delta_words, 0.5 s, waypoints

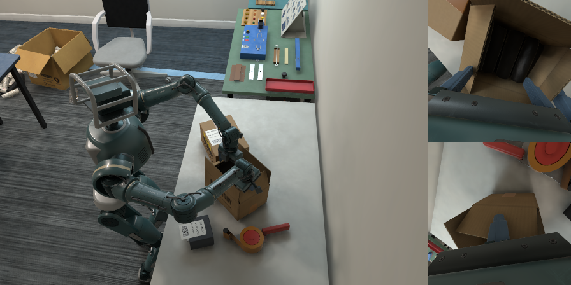R 119 1293 914, 21 96 20, -69 30 -66, 0. L 27 1276 1030, -2 100 0, 69 1 -72, 110. Base. Camera 1496, -3 73 68, 100 4 0

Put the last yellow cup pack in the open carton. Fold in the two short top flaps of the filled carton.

R down 2 near 3 ccw 2 open 1 L right 1 down 1 near 5 ccw 2 tipright 1 B500500500
